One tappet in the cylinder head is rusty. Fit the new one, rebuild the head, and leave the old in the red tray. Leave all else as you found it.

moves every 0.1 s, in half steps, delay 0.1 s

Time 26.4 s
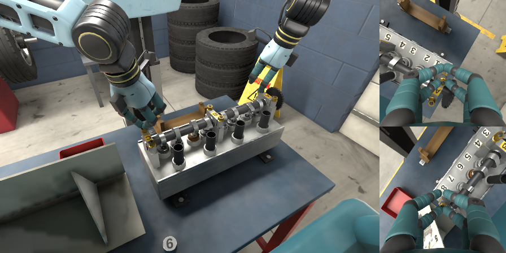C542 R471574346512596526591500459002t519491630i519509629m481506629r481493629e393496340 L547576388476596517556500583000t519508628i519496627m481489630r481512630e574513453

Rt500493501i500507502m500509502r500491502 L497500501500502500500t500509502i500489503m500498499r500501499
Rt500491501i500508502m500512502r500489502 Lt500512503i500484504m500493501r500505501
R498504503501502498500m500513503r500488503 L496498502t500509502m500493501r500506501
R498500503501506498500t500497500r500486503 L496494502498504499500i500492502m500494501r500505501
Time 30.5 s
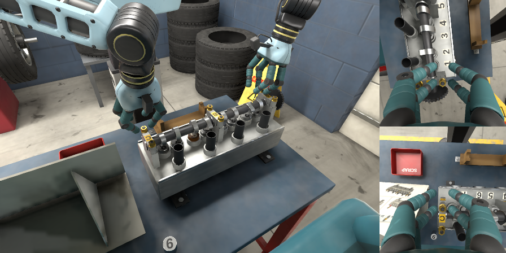C542 R468575346485596525586500551021t519481631i519518631m481519631r481482631e404497339 L546576384472596490465500593020t519518631i519482631m481481631r481518631e576500462

R497500501500490500500 L497498501500498500500
R497500501500490500500t500505500i500494500m500496500r500506500 Lt500496500i500505500m500505500
Rt500505500i500495499m500496500r500505499 Lt500496500i500505500m500505500r500496500
Rt500504500m500496500r500501499 L499500502500498500500t500496500i500504500m500505500r500496500
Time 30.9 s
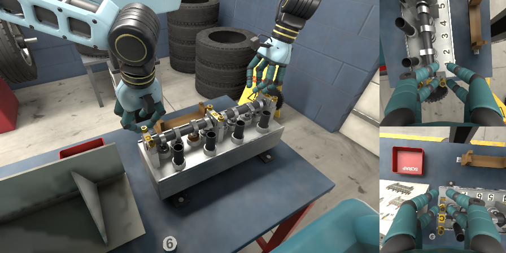C542 R468575346484596524584500555010t519486631i519513631m481515631r481486632e404497339 L546576384472596489464500593011t519514631i519486631m481486631r481515631e576500462

R496498502500496500500i500498500m500496500 Lm500501500r500496500
Rt500501499i500496499m500497499r500506498 L499500502500496500500t500499499i500503499m500504498r500497499
R497498501500492500500t500505497i500490496m500491496r500513495 L499500502500492500500t500495498i500509496m500511495r500490496
R496500499500482500500t500509495i500484492m500484492r500519492 L498498499500482500500t500491495i500516492m500519491r500483492
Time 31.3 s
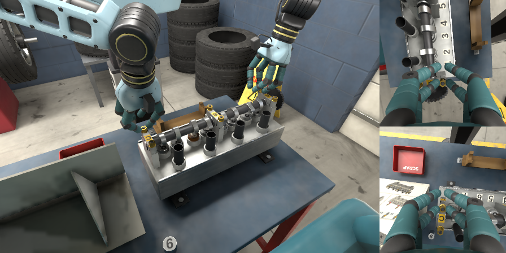C542 R467575346483596524583500556003t519490630i519509631m481513631r481487631e404497339 L546576384473596489462500593004t519511630i519490631m481487631r481513631e576500462

R496500499500466500500t500510495i500484491m500482491r500521490 L501498498500466500500t500489494i500518489m500523488r500479489
R493500496500430500500t500506497i500490495m500485493r500517492 L503498495500432500500t500493497i500512494m500519491r500482492
R491500492501394498500t500499501i500501500m500495498r500507498 L506498494498398499500t500500501i500502499m500509496r500492497
R490498489500368500500t500497501i500503501m500498499r500505498 L509498494497372501500t500504502i500495502m500504499r500497499
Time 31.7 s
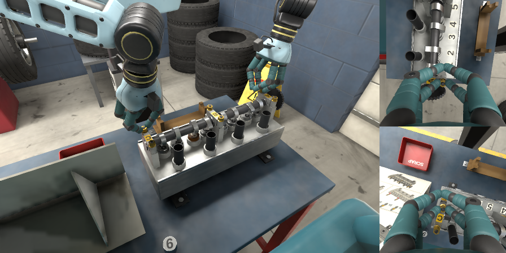C542 R467575345478596519566500575000t519493629i519504628m481512630r481489631e406497339 L547576383476596483441500581000t519507629i519496628m481489631r481512630e576500463

R494498487500356500500i500503501m500497499 L512498496491362503500r500497499e499500531
R497498486500352500500t500501499i500498499m500493497r500509496 L513496499485358505500i500497501e497500529
R500498486500352500500t500508497i500489494m500484493r500518492 L512496503476358504500t500496497i500507496m500513494r500489495e496504524
R503498488498350499500t500512494i500482489m500477488r500524487 L510496507472358499500t500489494i500516491m500522489r500480490
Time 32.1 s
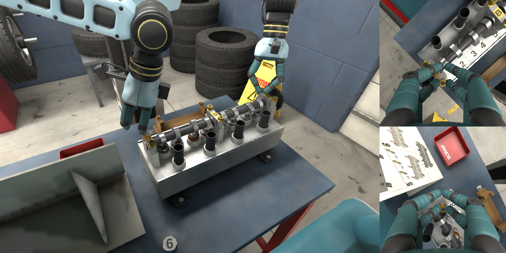C542 R466575342471596498493499600000t519491629i519506629m481513630r481488631e410496340 L549576382495594467402501518002t519511630i519492629m481487631r481513631e575501469

R506498487498350499500t500508496i500487493m500481491r500520490e492478502 L508494510473358494500t500488494i500518490m500524487r500478488
R508500491498350499500t500501500i500498499m500491497r500510496e480476501 L505494511473358490500t500493497i500511494m500520490r500482491
R512500493500352500500t500496502i500504502m500498500r500504499e471478500 L502494511477358487500t500500501i500501500m500510496r500492497
R512500496500352500500e461480501 L501494510484356487500t500504502i500494502m500504498r500498499
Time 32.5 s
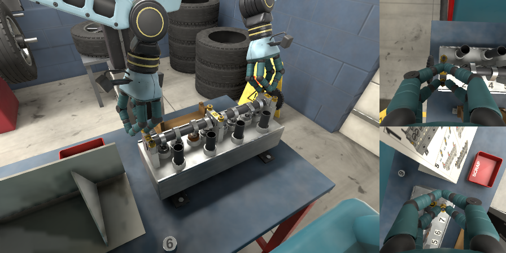C542 R467575339483596477420500561000t519492629i519505628m481513630r481489631e408493340 L552575383527589463419501442000t519508628i519496627m481489631r481512630e575502467

R513500499500352500500r500505498 L498496511492356490500
R513498502498352499500t500505498i500493497m500488495r500513494 L496496509499356494500
R514500504498352499500t500511494i500484491m500479490r500522489 L495496511501358498500t500496498i500506497m500513495r500488496
R512498508500352500500t500512494i500482490m500477488r500524487e442492505 L495496511501358503500t500489495i500516492m500521490r500480491e473522418
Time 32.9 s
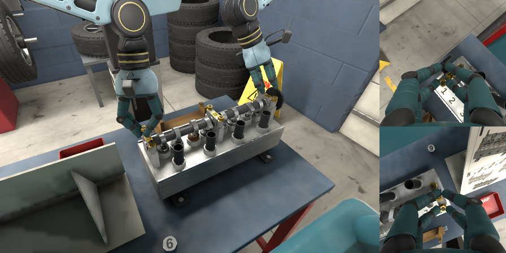C542 R471575339505596472402500482000t519492629i519505628m481513631r481489631e401490340 L554575385550586493486500401003t519511630i519491629m481487631r481513630e574505448

R511500512500350500500t500507496i500489493m500481491r500520490e446492505 L492498512497358508500t500488494i500518491m500524488r500478489e478520442
R508500513501350498500t500501500i500499499m500491497r500510496e452494507 L492498512493356514500t500493497i500511495m500520491r500482492e487518472
R506500516501352498500t500496502i500505502m500498500r500504499 L490498512486356517500t500501500i500501500m500510496r500492497e497518498
R503500517501352498500m500497499 L488498511482358517500t500505502i500494503m500504499r500498500
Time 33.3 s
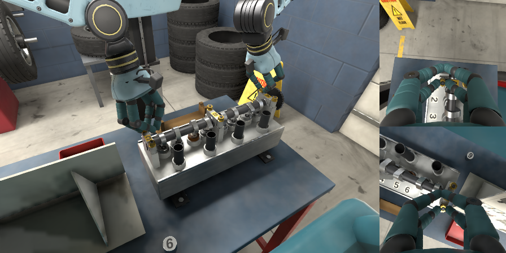C542 R473575341524596485449500414000t519492629i519505628m481513631r481489631e392488341 L553575388537589527561499421000t519508628i519496627m481488631r481512630e570509437

R499500516501352498500 L486500510478358515500i500494502r500497499
R496500517502352497500t500504498i500493497m500488495r500513494 L485500509477358509500
R493500514502352497500t500511494i500484491m500479490r500522489 L484500506481358504500t500495498i500506497m500513495r500487495
R490500515502352497500t500512494i500482490m500477489r500524487 L483500501487358501500t500489495i500516492m500521490r500479490
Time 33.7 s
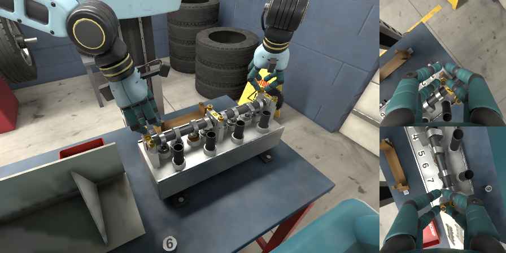C542 R473575344527596508529500404000t519491629i519505628m481513630r481489631e389490341 L550576390504594532599499489005t519512630i519491629m481488631r481514631e572511442

R488500514501358498500t500507496i500489494m500482491r500520490e532524492 L483500496493358500500t500487494i500518490m500523488r500476488
R491500511503398499500t500500501i500499500m500492497r500511496 L486498493497358501500t500493497i500510494m500518490r500480490
R494500506503442499500t500496502i500505502m500498499r500504498 L487498491499364502500t500501500i500501500m500509496r500490496
Ri500505502 L490498493502402501500t500505502i500494503m500503499r500496499
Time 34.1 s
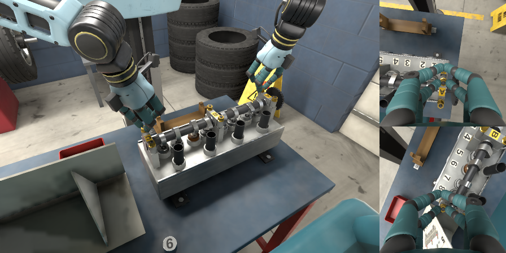C542 R472575346516596524584500446000t519491629i519504628m481512630r481489631e392494340 L547576389482596522577500564000t519508628i519496627m481490631r481513631e573513450

Rr500505498
Rt500505498i500494497m500489496r500514494 L496498499500480500500
Rt500511495i500484492m500480491r500522489 Lt500495498i500506497m500512494r500487495
R499500502t500512494i500482490m500478489r500524487 Lt500489495i500516492m500520490r500479490
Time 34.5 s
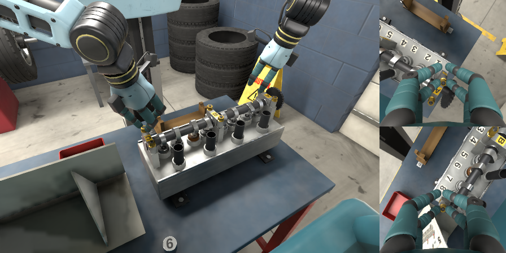C542 R472575346514596526587500451000t519491629i519505628m481512630r481488631e392494340 L546576388475596515552500586004t519512630i519491629m481489631r481514631e574513454

Rt500507496i500489494m500483491r500520490 Lt500487494i500518490m500523488r500476488
Rt500501500i500499500m500493497r500511496 Lt500491496i500514492m500522488
Rt500499500i500501500m500498500r500506498 Lt500494497i500510494m500519490r500480490
Rt500494502i500507502m500503502r500498501 Lt500501500i500500499m500509495r500489495
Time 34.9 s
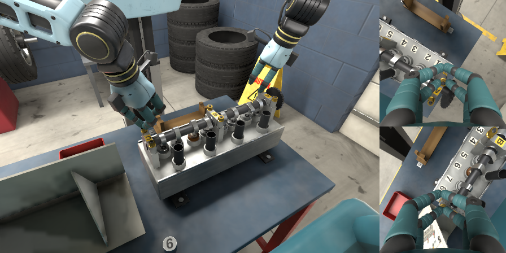C542 R472574346514596525587500451000t519492629i519504628m481507628r481494628e392494340 L546576388475596515552500586000t519507628i519497627m481490631r481513631e574513454

R497506501500502500500t500490502i500513503m500509503r500490502 Lt500510502i500487502m500497499r500501499
R497504501t500489502i500514503m500512503r500488503 L499498502500502500500t500513503i500483504m500492501r500505501
R497504501500504500500t500493501m500513503r500487503 L499496502500504500500t500510503m500492501r500506501
R497500501500506500500i500505501m500509502r500486504 L499494502500506500500i500492502
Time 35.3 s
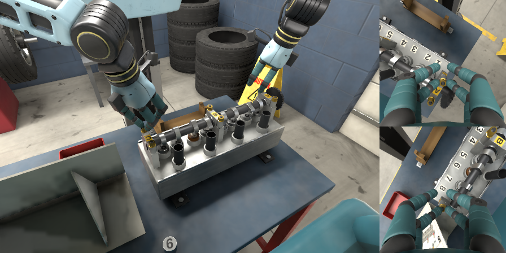C542 R472574346514596525587500451018t519482631i519516631m481514630r481489629e393494340 L547576388475596515552500585016t519518630i519485630m481485631r481516631e574513454

R500494500501516498500t500500501m500503501 L498490503500516500500t500501500m500498500r500502500e501488491
R502488501501534498500t500501500r500498500 L499488504500532500500t500499500i500500501e500490486
R504486498500562500500m500499500r500502500 L503488507500562500500
R506488494500594500500 L506488509500594500500t500499500i500501500
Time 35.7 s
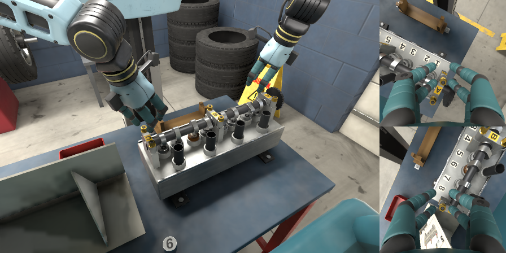C542 R472574346517596523581500441022t519481631i519519631m481519631r481479632e392494340 L547574388477596518561500579023t519520631i519480631m481481631r481519631e574512453

R505492489500620500500i500499500e478474507 L509492508500620500500
R504496486501634498500e486468507 L512494508503634499500t500499500
R502498487501640498500 L512496503507640500500i500501500
R499498487501642498500 L512496500516642498500
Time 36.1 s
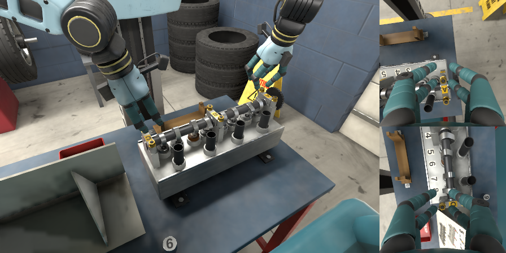C542 R473573343527596508528500404021t519481631i519518631m481519631r481481632e388490341 L549573389492596528597501525021t519519631i519481631m481481631r481519631e573511448

R498498489500642500500 L512498496522642495500
R493498488500642500500 L510496492524642489500e484482444
R493498488498642499500 L507496490523640484500e487470453
R489498488498642499500 L505496489520640480500e491464466
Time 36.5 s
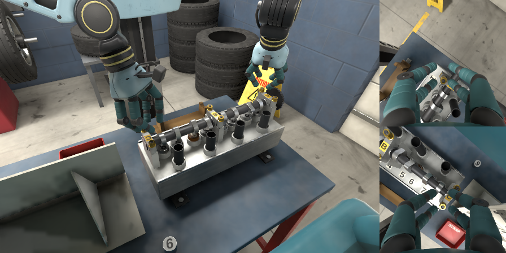C542 R473573340524596486451500413021t519481631i519518631m481519631r481481632e390486342 L552573389521592534585500448020t519518631i519482631m481481631r481519631e571510440

R487498494498642499500 L504496491515640481500
R484498495498642499500 L501496491508640484500
R484498499497642501500e560502496 L500498493504642491500
R484500502497642501500e562508497 L497498493501642496500
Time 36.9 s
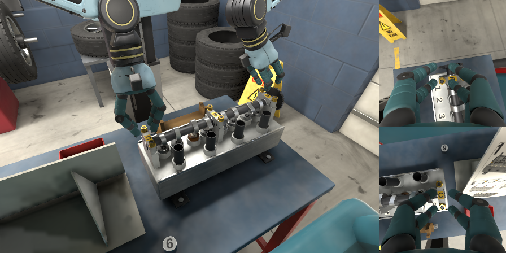C542 R470573338508596473403501474021t519481631i519518631m481519631r481481632e398486341 L553572386549586511522500402020t519518631i519482631m481482631r481519631e571505438

R484500506499642502500e558508500 L497498493500642500500
R485500509499642502500 L494498494501640503500
R485500512499642502500 L493500493506640506500
R487498513499642502500 L491500492512642510500
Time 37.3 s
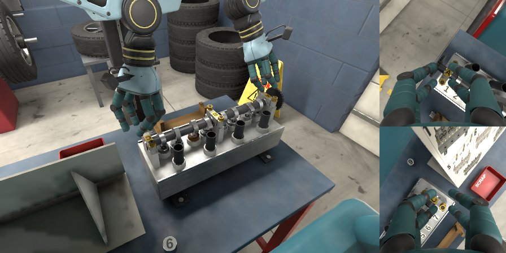C542 R468573339485596475414500552021t519481631i519518631m481519631r481481632e406487340 L553573384542587473445501416020t519518631i519482631m481482631r481519631e575502453

R488500514500642500500 L491500492517642511500
R492498516500642500500 L488498492521642511500
R493500517500642500500e506512499 L488498492523640508500
R496500517500640500500 L486498493524640504500
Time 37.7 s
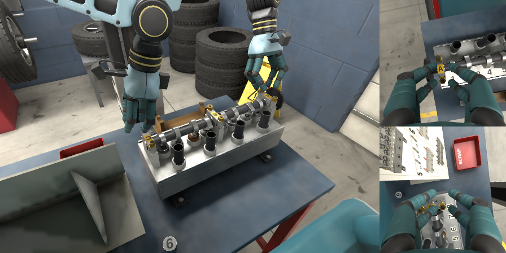C542 R466573342472596494478500598021t519481631i519518631m481519631r481481632e410491340 L550573383510592463402503481020t519518631i519482631m481482631r481519631e575501469

R500502514500640500500 L483500496519640500500
R503504514500640500500 L482502502512642500500
R506508513500634500500 L484506506506634502500
R506512513502618501500 L487510508502618501500e500498464
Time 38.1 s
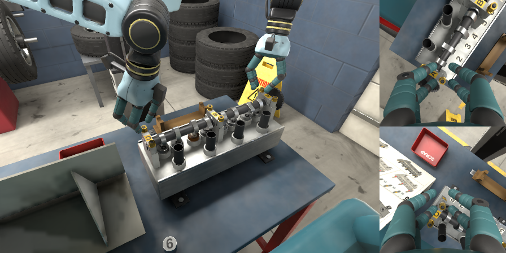C542 R466573345476596515554500584021t519481631i519518631m481519631r481481632e409492340 L548574383484596476418501557020t519518631i519482631m481482631r481519631e575500468

R504512508500592500500 L490510508499592502500e498496467
R501510506500562500500 L493508507499562502500
R501506503500536500500 L497504505500536500500
hold
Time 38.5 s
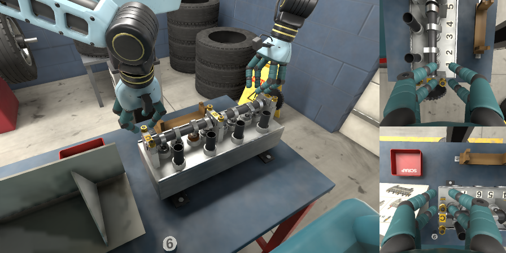C542 R468575346485596525587500550021t519481631i519518631m481519631r481481632e405494339 L546575384474596486453500588020t519518631i519482631m481482631r481519631e576500463

hold
L497500501
hold
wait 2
R497498501500492500500t500505500i500495500m500494500r500506500 Lt500494500i500505500m500505500r500495500
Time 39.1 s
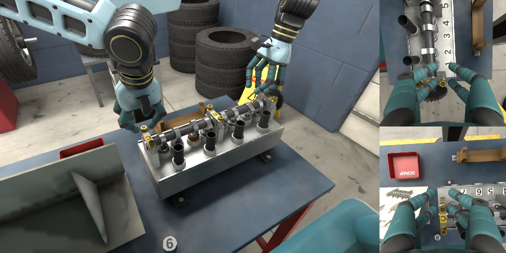C542 R468575346487596526590500543021t519481631i519518631m481519631r481481632e404494339 L546576384473596488459500591020t519518631i519482631m481482631r481519631e576500462

R497498501500486500500
R497498501500486500500t500505500i500495500r500506500 Lt500494500i500505500r500495500
R496500502500490500500t500505500i500495500m500495500r500505500 L499498502500498500500t500496500i500505500m500505500r500495500
Rt500502499i500496499m500496498r500505498 Lt500498499i500503499m500502499r500497499
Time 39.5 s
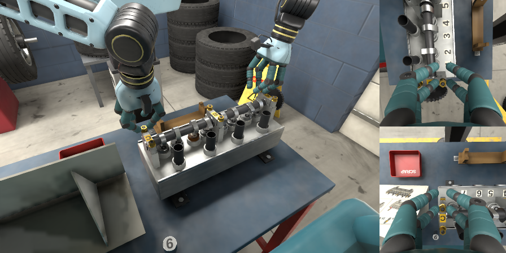C542 R468575346486596526588500548012t519486631i519514631m481514631r481486632e405494339 L546576384473596488459500591010t519513631i519486631m481486631r481514631e576500462

R496500502500496500500t500506497i500490495m500489495r500513494 Lt500494497i500509496m500509496r500490496
R497500501500496500500t500510495i500484492m500481491r500520490 L497498501500496500500t500490495i500515492m500516492r500483492
R497498501500492500500t500511495i500482491m500478489r500523488 L497498501500494500500t500489495i500517491m500519491r500480490
R497498501500482500500t500508496m500478489r500523488 L500498500500482500500t500490495i500515492m500520490r500479489
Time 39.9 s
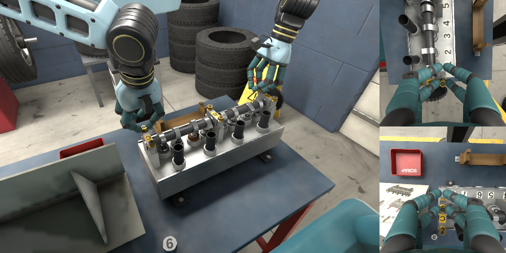C542 R468575346485596525586500551000t519492629i519505628m481512631r481488631e405494339 L546576384473596488458500591000t519507629i519494628m481488630r481513631e576500462

R496498499501466498500t500502499i500495498m500486494r500515493 L501498498500466500500t500497498i500506497m500512495r500487494
R493498496501430498500t500495502i500506502m500496499r500505498 L503498495500432500500t500504501i500496501m500502499r500497499
R491498492499394497500i500507502m500497499r500504498 L506498494498398499500
R490498489498366499500t500496501 L511498495494374501500m500503499
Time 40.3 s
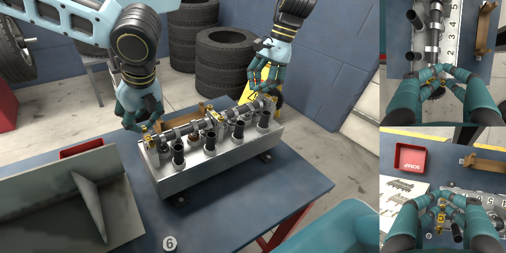C542 R467575346481596523576500565000t519491629i519505628m481512631r481488631e406494339 L547576383476596484443500582000t519507629i519494628m481488630r481512631e576500464

R492498487498354499500t500504498i500495497m500488494r500513494 L512496496489364505500t500499500i500502500m500507498r500492497
R495498485499350502500t500511495i500485492m500479489r500522489e523480505 L512496500482362505500t500492497i500512495m500516493r500484493
R498498484499350502500t500512495i500482491m500477488r500524488 L512496503476360504500t500487494i500518491m500523489r500477488e500504519
R503498485499350502500t500508496i500487493 L510496507473360497500
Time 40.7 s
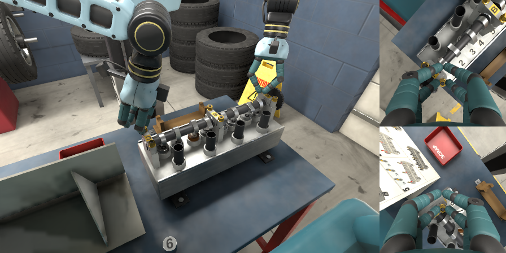C542 R466575343472596503508499600000t519492628i519505627m481512630r481488631e410493340 L549576382493595468403501523000t519507629i519494628m481488630r481512631e575501469

R504498486500350500500t500502499i500496498m500486494r500515493 L508494510473360494500t500496498i500506497m500514494r500486494
R508498488500350500500t500495501i500506502m500496498r500505498 L505494511476360489500t500503501i500496501m500503499r500496499
R511498490498350499500t500494502i500507503m500497499r500504499 L502494511480358487500t500504501i500495501r500497499
R513498494498350499500 L501496510486358488500i500496501m500503499e492514370
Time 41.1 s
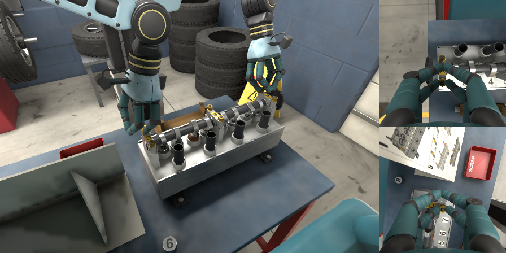C542 R467575340479596480431499572000t519491628i519505627m481513631r481488631e410490340 L552575383524589462415501448000t519507629i519494628m481488630r481512631e575502466

R514498497498350499500t500503499i500496498m500488495r500513495e454482501 L501496510494358491500t500499500i500501499m500507497r500492497
R514498500500350500500t500511495i500485492m500479490r500521489e448484502 L498496511499358494500t500492497i500512495m500516493r500483493
R514498504500352500500t500513494i500483491m500476488r500523488e447488504 L496498509501360498500t500488494i500518490m500523488r500477488
R513498509500350500500t500509496m500477488r500523488e440494504 L495498511501360503500i500516492
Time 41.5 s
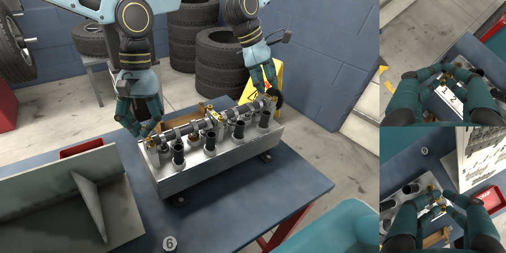C542 R470575338498596471400500506002t519489629i519507628m481513631r481488631e403487340 L553575385547586484468499405001t519509629i519492628m481487631r481512631e574505447

R512498510500350500500t500502500i500497499m500486494r500514494e442492505 L494498513499360509500t500496498i500506497m500514494r500487494
R510498514501350498500t500495502i500507503m500496498r500504498e440510504 L491498513493360514500t500503502i500496502m500504499r500497499
R506498516501350498500t500494502i500508503m500497499e450522503 L491498513489360517500t500504502i500495502m500503499r500498499
R503498517501350498500i500506502r500504498e458528501 L487500513482360517500
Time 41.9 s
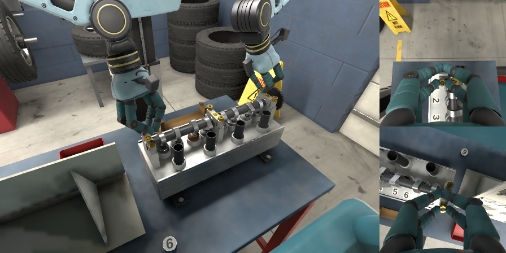C542 R473575340522596482437499422000t519491629i519505627m481513631r481488631e394486341 L553575388540588525554499416000t519507629i519494628m481487631r481512631e570508437

R501498517501350498500t500503499i500495498m500487495r500513495e474526500 L487500513480358513500t500499499i500501499m500508497r500492497
R498498518501350498500t500511496i500485493m500479490r500521490e492526497 L485500509478360507500t500492496i500511494m500516492r500483492
R493498517501350498500t500513494i500482491m500477488r500524488 L484500506481360504500t500487494i500518491m500522489r500476488
R490498515501350498500t500509496i500487493r500523488 L484500502486360500500t500490495m500521489
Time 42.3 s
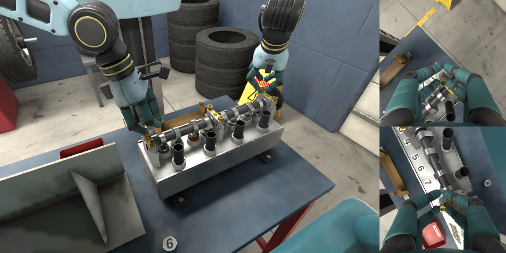C542 R474575343528596504516500401000t519491628i519505627m481512630r481488631e389490341 L551575389508594534598499479000t519507629i519494628m481488630r481514631e572511442

R488498514503358499500t500502499i500497498m500486494r500515493 L482498498493360500500t500497499i500506498m500512495r500485494
R491498511503396499500t500495502i500507503m500496499r500505498 L484498495497360501500t500504502i500496502m500502499r500495498
R494498506503442499500t500494502i500508503m500497499r500504498 L486498493499366502500t500504502i500495502r500496499
L489498495499404502500m500502499
